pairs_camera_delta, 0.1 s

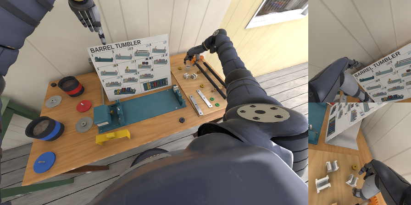R 260 -283 751, 0 53 85, -95 -26 16, 28, tips 15 17 124, 15 76 125, 6 43 74, -10 40 66, -22 39 60. L -215 -274 413, 0 52 85, 43 77 -47, 96, tips 15 12 123, 21 -106 124, 4 -106 125, -13 -107 122, -28 -104 102. Base. Camera 1387, 0 -52 -85

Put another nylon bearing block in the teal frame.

R: position x=+0 y=+9 z=+15 grip=-1 thumb thumb_x=+0 thumb_y=+1 thumb_z=+0 index index_x=+0 index_y=-1 index_z=+0 middle middle_x=+0 middle_y=+0 middle_z=+0 ring ring_x=+0 ring_y=+0 ring_z=-1 little little_x=+0 little_y=+0 little_z=+0 | L: position x=+0 y=+0 z=+0 | base forward=+0 left=+0 turn_left=+0.0
